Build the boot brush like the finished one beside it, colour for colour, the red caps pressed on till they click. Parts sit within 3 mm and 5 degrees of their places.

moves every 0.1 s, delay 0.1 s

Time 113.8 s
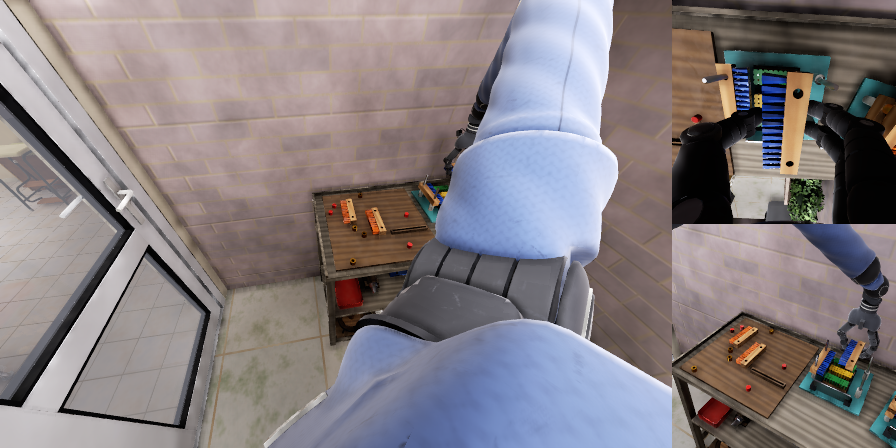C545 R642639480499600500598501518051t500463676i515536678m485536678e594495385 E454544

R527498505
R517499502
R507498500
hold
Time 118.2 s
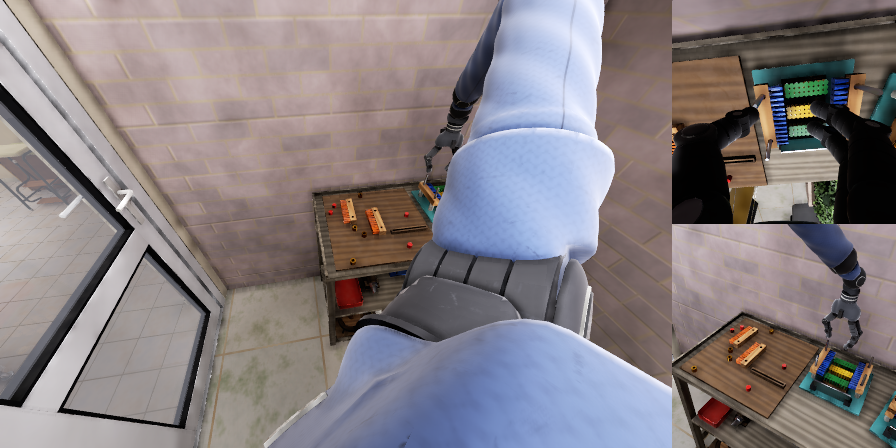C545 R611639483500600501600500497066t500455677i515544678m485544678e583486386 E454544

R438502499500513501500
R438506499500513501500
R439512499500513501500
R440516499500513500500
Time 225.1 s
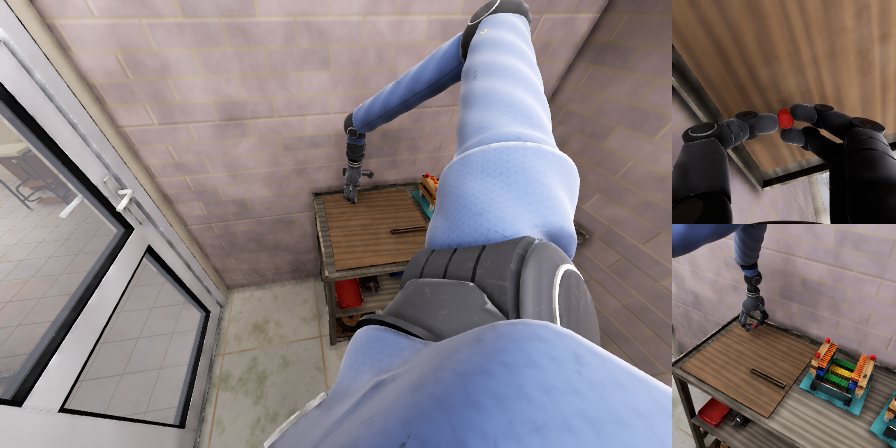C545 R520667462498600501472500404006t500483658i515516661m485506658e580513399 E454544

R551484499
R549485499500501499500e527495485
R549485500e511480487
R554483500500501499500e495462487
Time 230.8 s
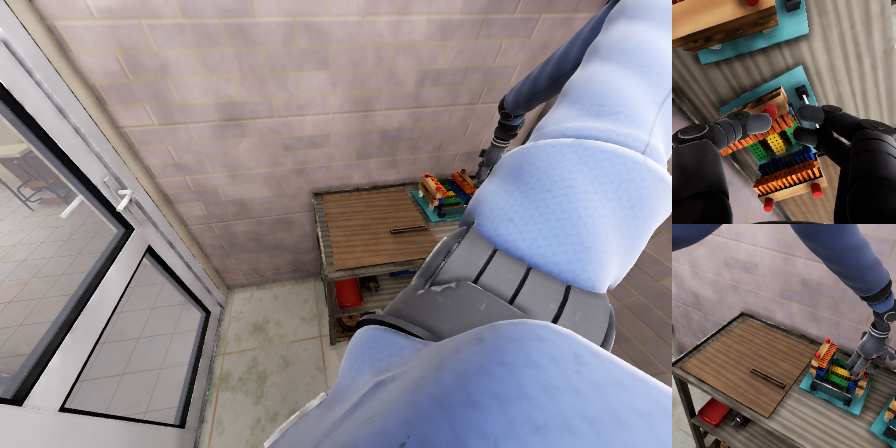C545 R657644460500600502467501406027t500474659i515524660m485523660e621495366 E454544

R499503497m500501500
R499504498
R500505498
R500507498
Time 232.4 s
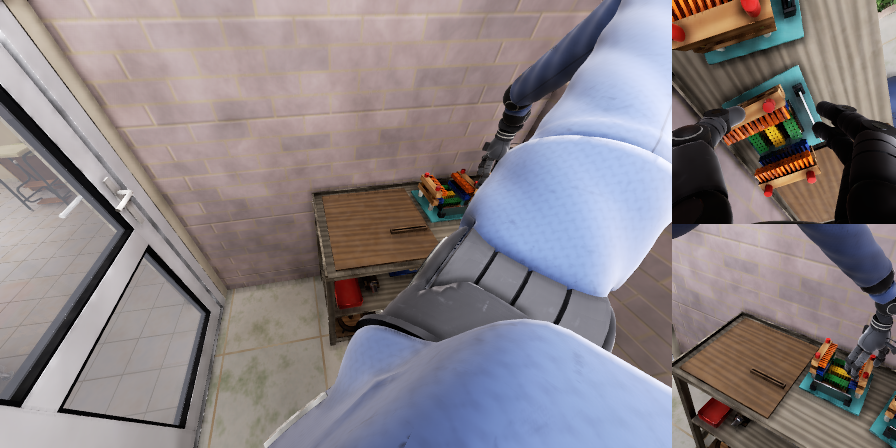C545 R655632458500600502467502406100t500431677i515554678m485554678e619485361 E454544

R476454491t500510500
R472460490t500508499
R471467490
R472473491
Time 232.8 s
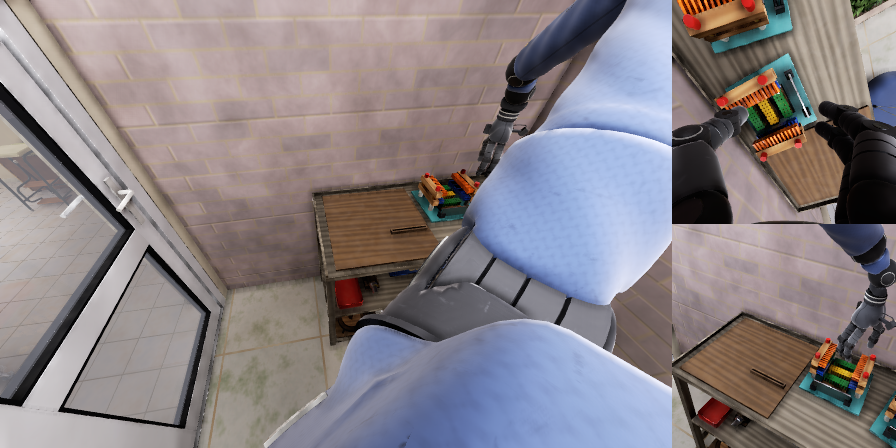C545 R646616456500600502467502406092t500441677i515555678m485555678e615475356 E454544

R479481492
R487487494t500501500
R495494496
hold
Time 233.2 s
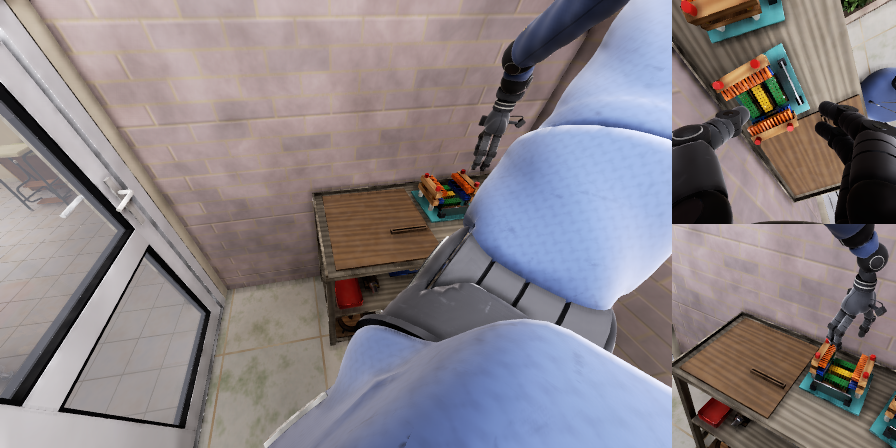C545 R638609453500600501467501406090t500443677i515555678m485555678e612467351 E454544

hold
hold
R499498498
hold
hold
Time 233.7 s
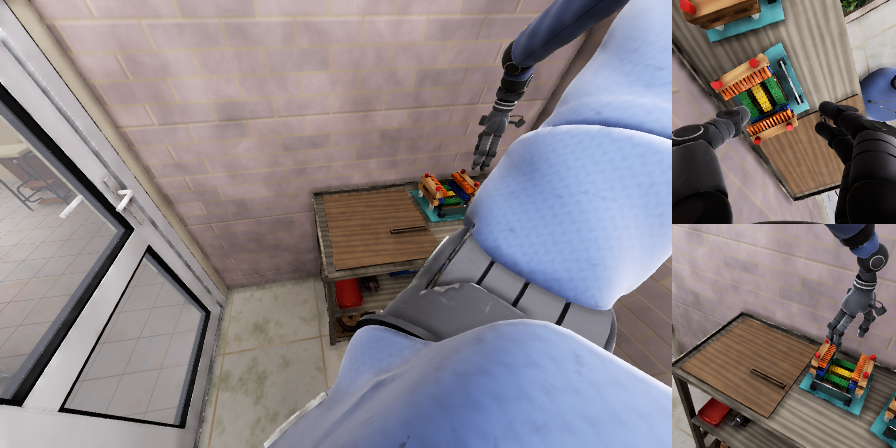C545 R638609453500600501467501406090t500443677i515555678m485555678e612467351 E454544

hold
hold
hold
hold
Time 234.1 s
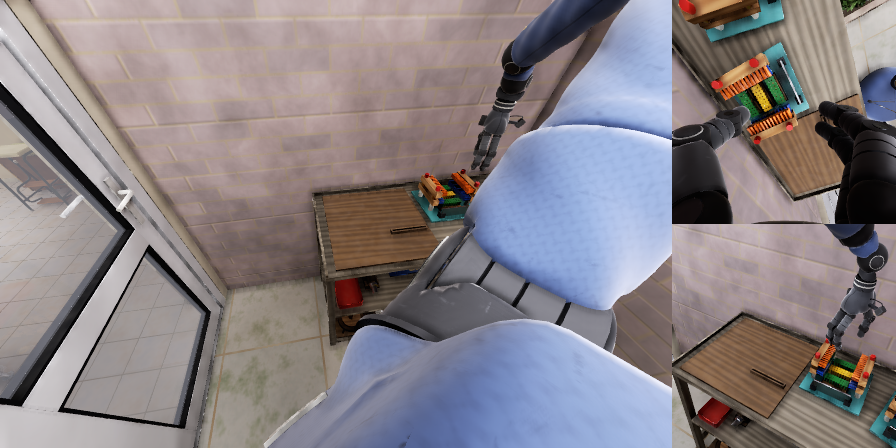C545 R638609453500600501467501406090t500443677i515555678m485555678e612467351 E454544

hold
hold
hold
hold
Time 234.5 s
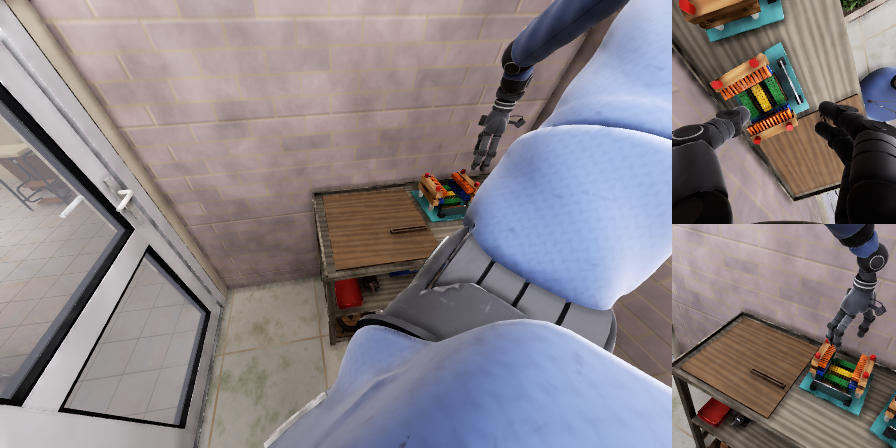C545 R638609453500600501467501406090t500443677i515555678m485555678e612467351 E454544

done
